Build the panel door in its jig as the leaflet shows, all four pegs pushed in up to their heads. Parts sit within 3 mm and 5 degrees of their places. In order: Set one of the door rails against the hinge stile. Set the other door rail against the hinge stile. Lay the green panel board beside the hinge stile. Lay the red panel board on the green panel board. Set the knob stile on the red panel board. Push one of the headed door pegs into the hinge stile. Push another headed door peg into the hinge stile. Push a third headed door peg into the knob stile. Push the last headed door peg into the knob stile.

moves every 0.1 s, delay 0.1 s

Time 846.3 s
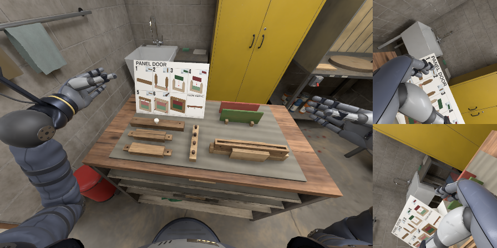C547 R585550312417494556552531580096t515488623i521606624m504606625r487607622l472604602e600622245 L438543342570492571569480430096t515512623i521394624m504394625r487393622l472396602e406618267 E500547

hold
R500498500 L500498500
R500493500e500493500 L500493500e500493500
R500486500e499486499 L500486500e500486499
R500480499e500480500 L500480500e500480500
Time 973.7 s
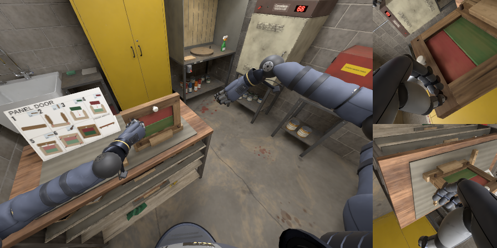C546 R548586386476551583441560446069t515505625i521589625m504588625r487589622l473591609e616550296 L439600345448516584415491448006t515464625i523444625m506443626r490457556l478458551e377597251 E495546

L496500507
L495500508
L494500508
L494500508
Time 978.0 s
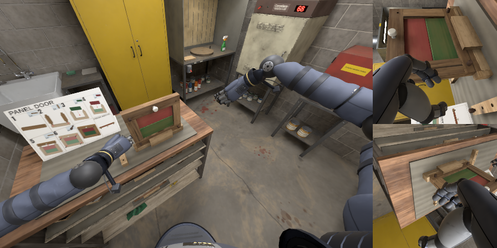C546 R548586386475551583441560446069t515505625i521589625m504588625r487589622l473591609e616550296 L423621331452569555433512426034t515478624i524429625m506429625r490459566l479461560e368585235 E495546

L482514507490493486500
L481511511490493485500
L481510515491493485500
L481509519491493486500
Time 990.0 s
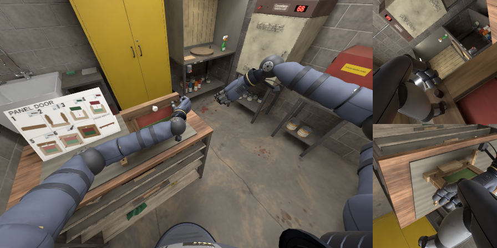C546 R548586386475551583441560446069t515505625i521589625m504588625r487589622l473591609e616550296 L487600387447510584415491448031t515476625i524431625m507431626r490459564l478461559e421594297 E495546

L504500494t500519499i500486500m500486499r500501501
L505500492t500512500m500490500r500501501
L506500491t500503500
L509500486t500498500
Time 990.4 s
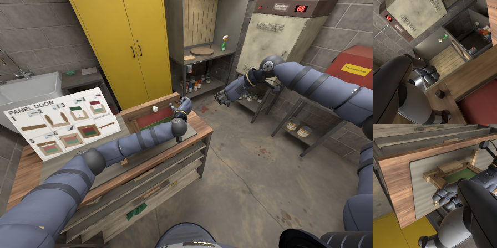C546 R548586386476551583441560446069t515505625i521589625m504588625r487589622l473591609e616550296 L488600384447510584415491448062t515494624i524417625m507416625r490460566l478461559e422595297 E495546

L511501480
L510504471
L506508464
L501513458e494514488
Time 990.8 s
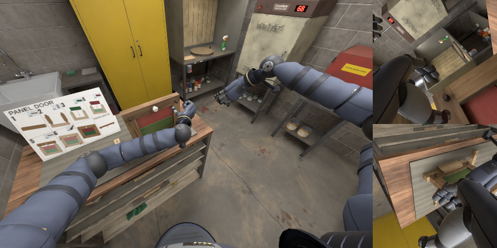C546 R548586386475551582441560446069t515505625i521589625m504588625r487589622l473591609e616550296 L493601374448510584415492448060t515491624i524416625m507416626r490460566l478461559e423599294 E495546

L498516455e492515486
L496517454e492517483
L496518454e493517482
L497517454
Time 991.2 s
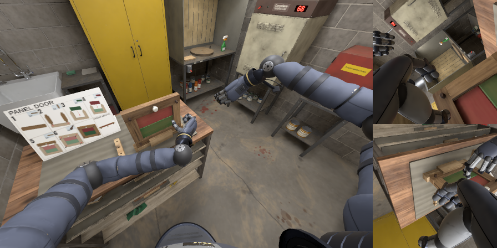C546 R548586386475551582441560446069t515505625i521589625m504588625r487589622l473591609e616550296 L492607357448510585415492448060t515491624i524416625m507416626r490460566l478461559e420604289 E495546

L497517454
L496518455
L496516458e498514482
L498510474
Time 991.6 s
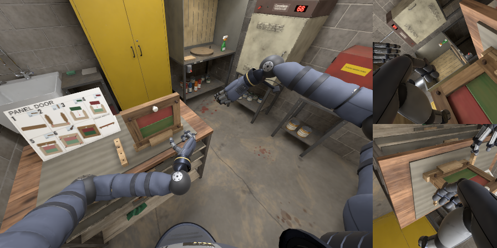C546 R548586386475551582441560446069t515505625i521589625m504588625r487589622l473591609e616550296 L491616335448510585415492448060t515491624i524416625m507416626r490460566l478461559e417613278 E495546

L499503491
L500501500
hold
hold
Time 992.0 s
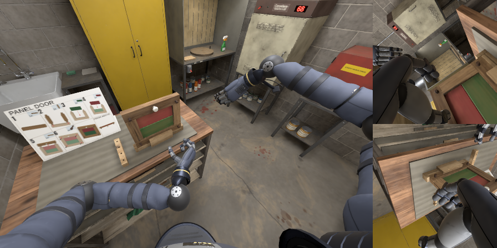C546 R548586386475551582441560446069t515505625i521589625m504588625r487589622l473591609e616550296 L490617330447510584415491448060t515491624i524416625m507416626r490460566l478461559e417614277 E495546

hold
hold
hold
hold
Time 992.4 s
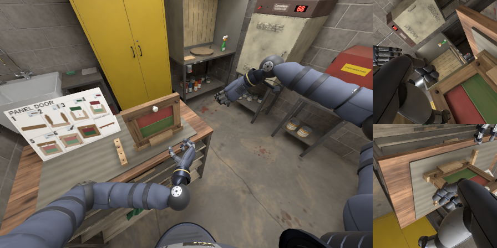C546 R548586386476551583441560446069t515505625i521589625m504588625r487589622l473591609e616550296 L490617330447510584415491448060t515491624i524416625m507416626r490460566l478461559e417614278 E495546

hold
hold
hold
hold
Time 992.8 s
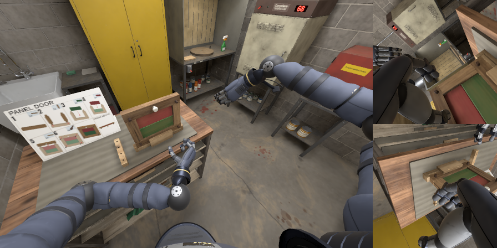C546 R548586386476551583441560446069t515505625i521589625m504588625r487589622l473591609e616550296 L490617330447510584415491448060t515491624i524416625m507416626r490460566l478461559e417614277 E495546

hold
hold
hold
hold
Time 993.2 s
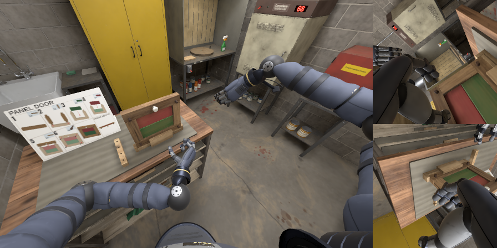C546 R548586386476551583441560446069t515505625i521589625m504588625r487589622l473591609e616550296 L490617330447510584415491448060t515491624i524416625m507416626r490460566l478461559e417614277 E495546

done
